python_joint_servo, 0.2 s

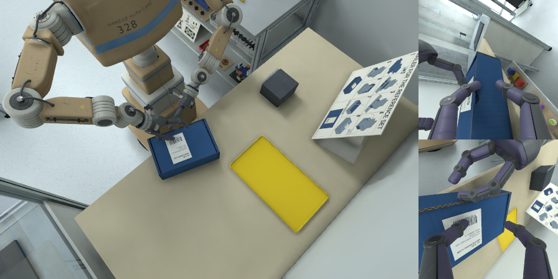R joints 96 48 -109 110 -34 -7 82, 472 -161 921, 39 53 -76, 27 72 64, 66, tips 0 -45 147, 0 38 147. L joints 56 10 -98 79 2 -2 80, 406 -155 861, 26 -92 -30, -44 17 -88, 27, tips 0 22 146, 0 -22 147. Torso joints 489. Base. Camera 855 -338 1860, -28 24 -93, 68 74 -1
right.servo_j([1.672, 0.837, -1.900, 1.912, -0.585, -0.114, 1.427])
right.gripper.move(0.066)
right.move_thumb(0.000, -0.045, 0.147)
right.move_index(0.000, 0.038, 0.147)
left.servo_j([0.984, 0.167, -1.711, 1.375, 0.036, -0.033, 1.394])
left.gripper.move(0.027)
left.move_thumb(0.000, 0.022, 0.146)
left.move_index(0.000, -0.022, 0.147)
torso.move(0.489)
base.move(0.000, 0.000, 0.000)

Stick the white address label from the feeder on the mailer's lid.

right.servo_j([1.767, 0.886, -1.886, 1.941, -0.650, -0.042, 1.467])
right.gripper.move(0.068)
right.move_thumb(0.000, -0.045, 0.146)
left.servo_j([1.032, 0.253, -1.683, 1.544, -0.008, -0.109, 1.425])
torso.move(0.487)
